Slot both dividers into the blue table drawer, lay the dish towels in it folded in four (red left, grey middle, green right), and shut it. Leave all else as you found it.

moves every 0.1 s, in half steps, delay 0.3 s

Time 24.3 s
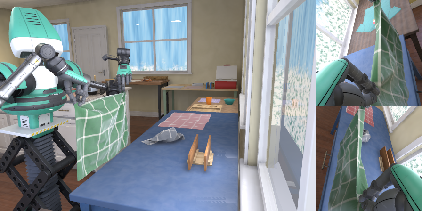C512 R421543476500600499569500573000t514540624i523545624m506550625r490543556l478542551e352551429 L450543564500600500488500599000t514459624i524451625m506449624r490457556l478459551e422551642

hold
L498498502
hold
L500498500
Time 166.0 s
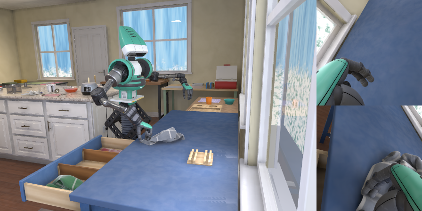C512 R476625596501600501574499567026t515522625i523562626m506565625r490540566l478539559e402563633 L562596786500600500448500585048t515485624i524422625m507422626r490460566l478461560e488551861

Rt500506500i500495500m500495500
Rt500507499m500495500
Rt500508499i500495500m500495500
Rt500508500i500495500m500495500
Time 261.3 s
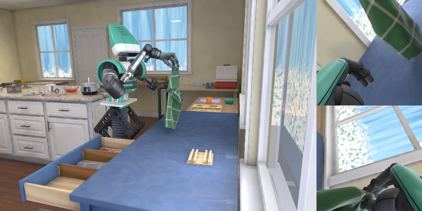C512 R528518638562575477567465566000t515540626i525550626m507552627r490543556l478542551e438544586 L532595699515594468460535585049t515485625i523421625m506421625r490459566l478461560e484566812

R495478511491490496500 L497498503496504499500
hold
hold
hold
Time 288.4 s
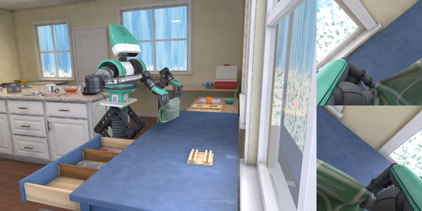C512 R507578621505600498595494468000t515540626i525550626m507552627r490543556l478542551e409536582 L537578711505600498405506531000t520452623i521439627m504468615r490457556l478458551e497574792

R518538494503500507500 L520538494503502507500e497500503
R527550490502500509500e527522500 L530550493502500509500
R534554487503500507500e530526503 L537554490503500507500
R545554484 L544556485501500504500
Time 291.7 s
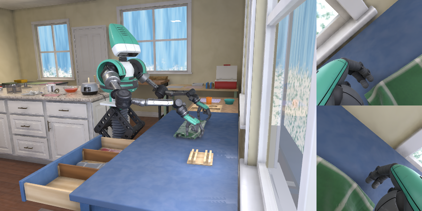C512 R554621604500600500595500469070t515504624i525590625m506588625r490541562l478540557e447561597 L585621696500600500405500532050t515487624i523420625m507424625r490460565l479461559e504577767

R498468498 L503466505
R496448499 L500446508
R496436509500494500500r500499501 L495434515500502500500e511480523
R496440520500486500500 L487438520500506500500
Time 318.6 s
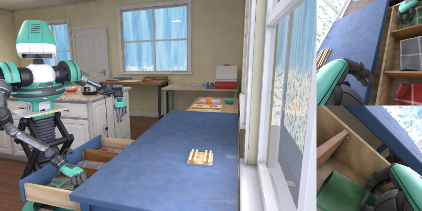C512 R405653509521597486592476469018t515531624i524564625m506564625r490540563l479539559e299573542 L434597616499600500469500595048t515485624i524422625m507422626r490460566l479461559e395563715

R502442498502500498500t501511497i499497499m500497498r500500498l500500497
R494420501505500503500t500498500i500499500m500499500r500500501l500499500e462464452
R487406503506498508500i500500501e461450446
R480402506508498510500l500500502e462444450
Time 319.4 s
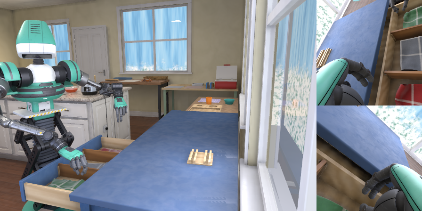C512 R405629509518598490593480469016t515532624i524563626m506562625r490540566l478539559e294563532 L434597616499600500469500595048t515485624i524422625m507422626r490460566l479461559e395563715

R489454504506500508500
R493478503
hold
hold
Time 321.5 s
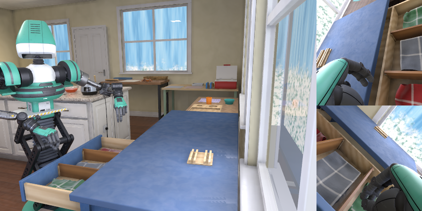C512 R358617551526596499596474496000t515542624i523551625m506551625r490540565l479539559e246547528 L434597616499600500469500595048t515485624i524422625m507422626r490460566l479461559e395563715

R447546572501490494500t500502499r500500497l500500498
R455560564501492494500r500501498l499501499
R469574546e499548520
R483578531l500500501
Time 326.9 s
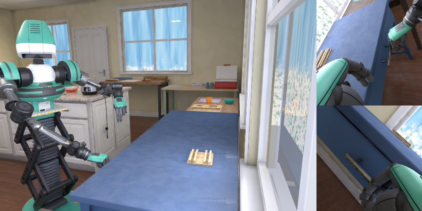C512 R428652551534594502594466508000t516540624i524550625m506546623r490542561l478540555e320569553 L434597616500600500469500595048t515485624i524422625m507422626r490460566l479461559e395563715

Rt500504499
Rm500508504
hold
hold
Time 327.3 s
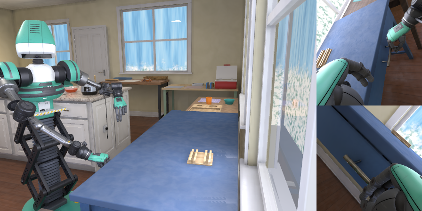C512 R428652551534594502594466508000t516540624i524549625m505543621r490542561l478540555e321569555 L433597616500600500469500595048t515485624i524422625m507422626r490460566l479461559e395563715

hold
R480504499t500501499i499500500m500510503
R456498504t500491501i502510502m500519505r500500502l500500502
R432484509t500478501i501521502m500525503
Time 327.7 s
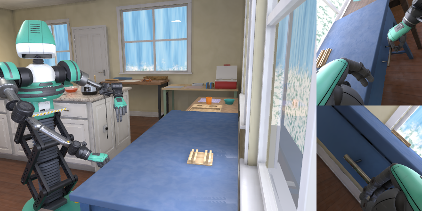C512 R428652551534594502594466507000t517540624i524550625m505544622r490542561l478540555e321569554 L434597616500600500469500595048t515485624i524422625m507422626r490460566l479461559e395563715

R422464511t500475501i500526500m500524501
R423444505i499519499m500518500r500500502l500500502
R434428499t499491499r500500502
R444426493i499504499m501504499r500500502
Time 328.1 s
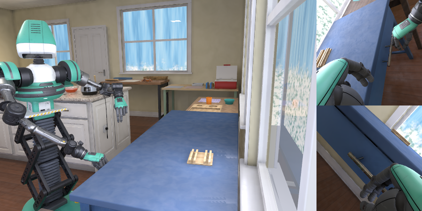C512 R420651552533594502594467507012t516532624i525559627m505561626r490541562l478540556e311568544 L434597616499600500469500595048t515485624i524422625m507422626r490460566l479461559e395563715

R450432493l501500501
R461444493r500499501
R473462494t499501500m500499500
R486480497r500499501l500499501
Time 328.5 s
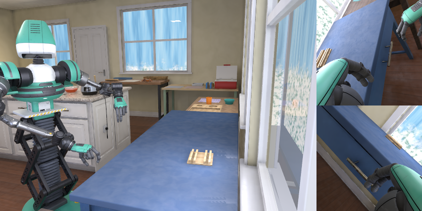C512 R406638552534594502594466507048t516515624i524577626m505579626r490541564l478540558e295560530 L434597616499600500469500595048t515485624i524422625m507422626r490460566l479461559e395563715

hold
R500500500500500500500
hold
hold
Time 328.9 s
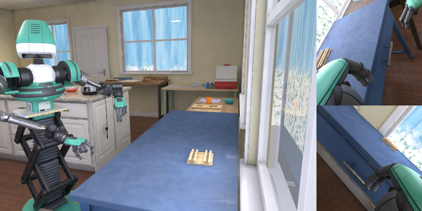C512 R399629551533594502594467507049t515515624i523578625m506579625r490541565l479540559e289553526 L434597616499600500469500595048t515485624i524422625m507422626r490460566l479461559e395563715

R500498500
hold
hold
hold
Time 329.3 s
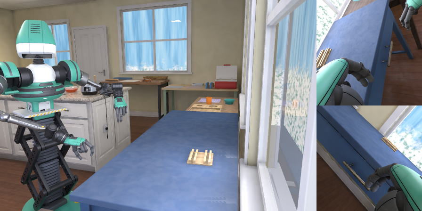C512 R399629551533594502594467507048t515515624i523578625m506578625r490540566l478539560e289553526 L434597616499600500469500595048t515485624i524422625m507422626r490460566l479461559e395563715

hold
hold
hold
hold
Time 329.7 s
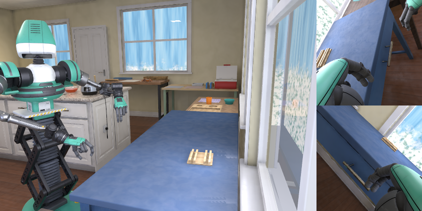C512 R399629551533594502594467507048t515515624i523578625m506578625r490540566l478539560e289553526 L434597616499600500469500595048t515485624i524422625m507422626r490460566l479461559e395563715

hold
hold
hold
hold
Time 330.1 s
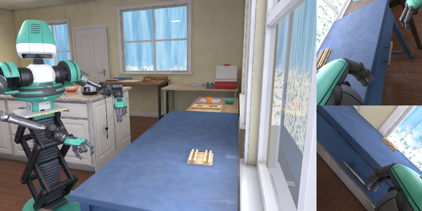C512 R399629551533594502594467507048t515515624i523578625m506578625r490540566l478539560e289553526 L434597616499600500469500595048t515485624i524422625m507422626r490460566l479461559e395563715

done
